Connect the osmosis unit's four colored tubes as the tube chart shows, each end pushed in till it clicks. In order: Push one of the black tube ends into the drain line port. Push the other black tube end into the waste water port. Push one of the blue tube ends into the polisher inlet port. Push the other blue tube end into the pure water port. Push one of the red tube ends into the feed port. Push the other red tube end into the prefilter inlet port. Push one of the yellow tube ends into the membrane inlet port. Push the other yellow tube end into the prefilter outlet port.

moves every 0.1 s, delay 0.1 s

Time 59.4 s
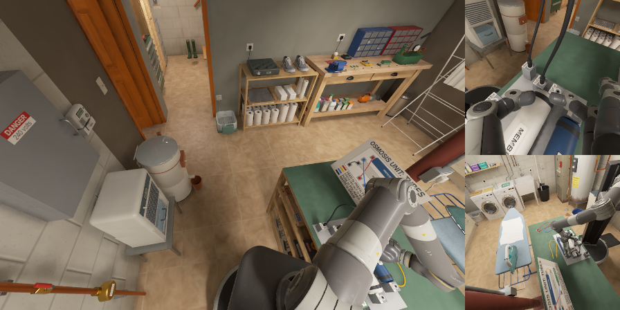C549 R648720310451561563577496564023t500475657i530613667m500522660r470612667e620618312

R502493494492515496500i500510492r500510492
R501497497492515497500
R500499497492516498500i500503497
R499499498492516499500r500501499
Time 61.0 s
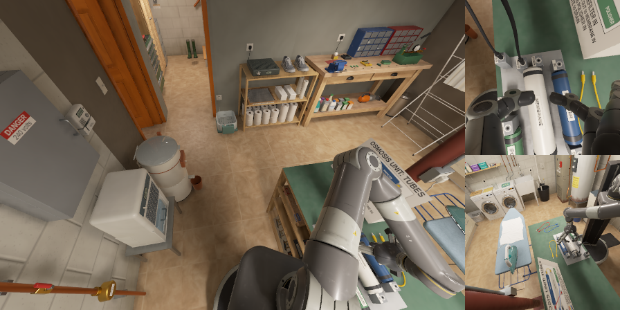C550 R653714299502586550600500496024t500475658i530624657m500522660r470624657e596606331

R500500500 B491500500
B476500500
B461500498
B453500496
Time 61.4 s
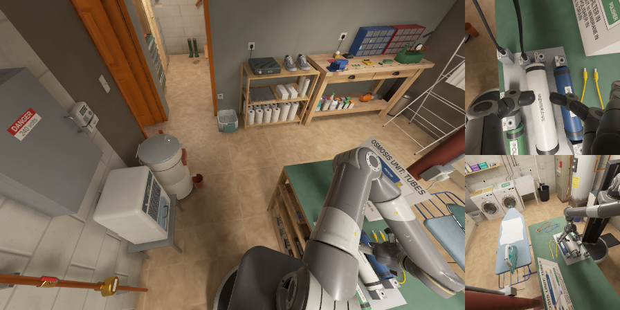C550 R653714298502587550600500497024t500475658i530624657m500522660r470624657e596606332

B452500497
B459500498
B472500498
B487500497
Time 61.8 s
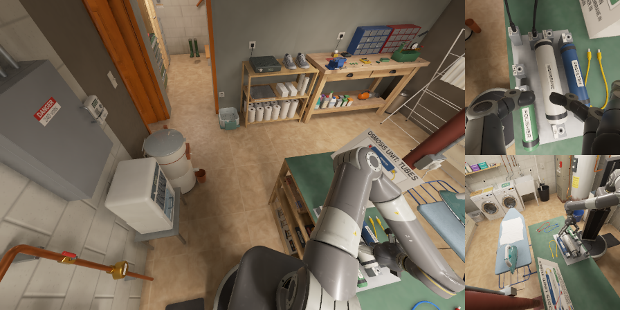C549 R653713299502586550600500497024t500475658i530624657m500522660r470624657e597606333

B496500490
B498501476
R501500499 B496501459
B494501447
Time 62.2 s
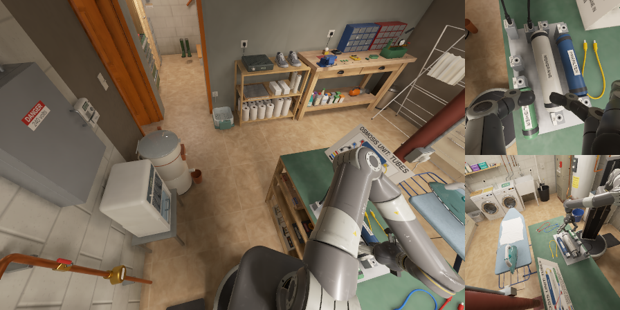C550 R653714299502587550600500497024t500475658i530624657m500522660r470624657e594606331

R501500498 B494501442
B494501444
B495501453
B497501469
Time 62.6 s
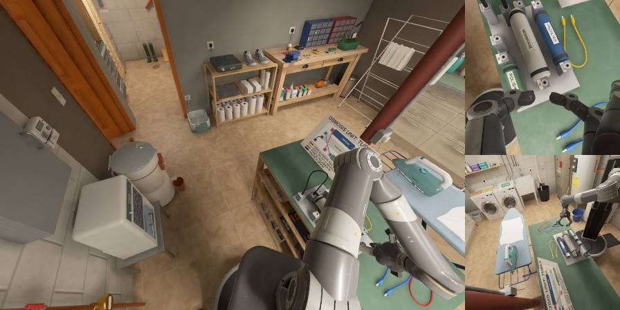C550 R653714298502586550600500497024t500475658i530624657m500522660r470624657e595606331

R499500501 B499501487
R498500503
hold
hold
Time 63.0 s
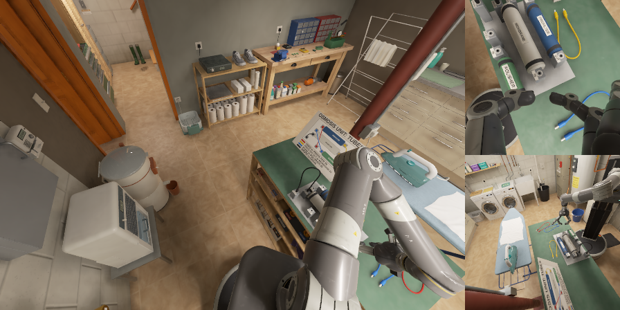C550 R653714299502586550600500497024t500475658i530624657m500522660r470624657e596606330

R501500499
hold
hold
hold
R499502499503504499500
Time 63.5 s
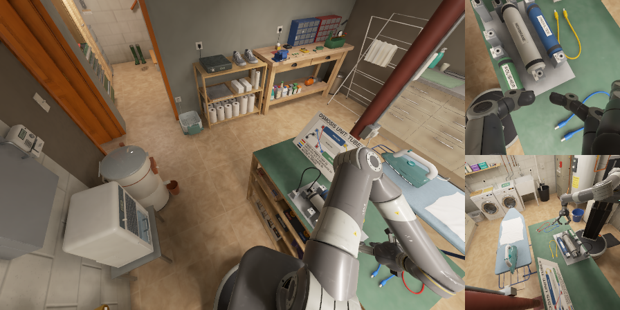C550 R653714299502586550600500497024t500475658i530624657m500522660r470624657e596606330

R499504499506509499500
R498505498508512498500
R497505498509514497500
R497506498509515496500e510496493
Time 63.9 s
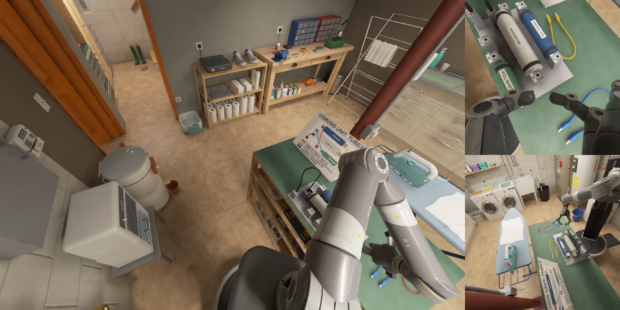C550 R653715299510582556599498485024t500475658i530624657m500523660r470624657e599604328

R497507498508515496500
R497507499508516496500
R497506499508517495500
R497506499507516494500e509498492
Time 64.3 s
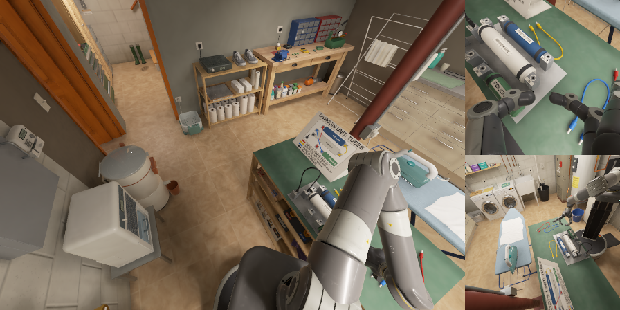C550 R652718298529573562592496462024t500475658i530624657m500523660r470624657e604602324

R496506500506516494500e506501495
R496506500505517495500e504501496
R497506500504518495500e502499498
R497506501503518495500e498501501
